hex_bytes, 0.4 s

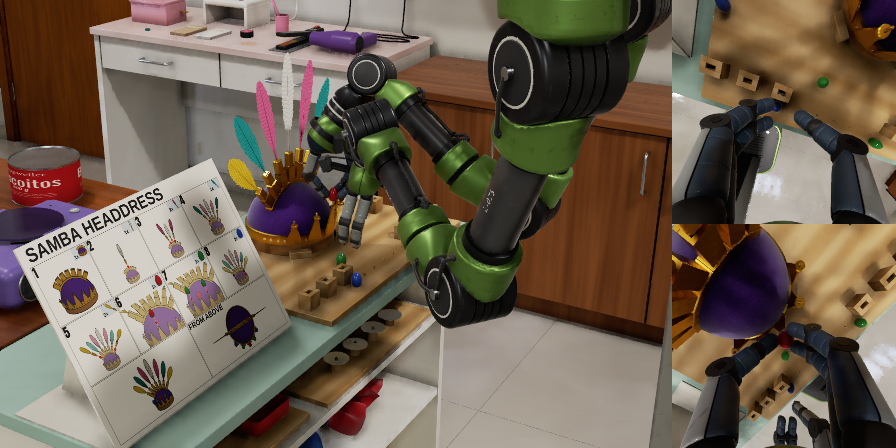R -7 685 1802, 0 98 18, 97 -4 23, 9, tips 0 -14 145, 12 11 147, -12 13 147. L 30 710 1657, -20 98 6, 28 0 96, 21, tips 0 20 145, 12 -18 147, -12 -19 147. Base. Camera 816, 0 39 92, 100 0 0

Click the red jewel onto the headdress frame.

7F8805834800800800FFF800800800800800800800800800800800800800800800D4E800800800800800800800800800800800800
